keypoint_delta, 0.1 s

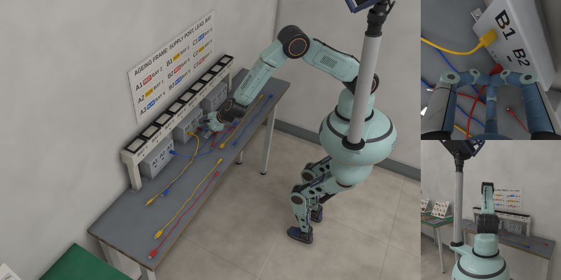R -33 1125 1251, -55 77 31, 16 -27 95, 0, tips 0 -9 133, 5 3 131, -8 6 133. Base. Camera 1178, 0 69 72, 100 0 0

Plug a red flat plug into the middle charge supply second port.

R499501502496494507495497498t500511492i489493490m514491488 B500500500
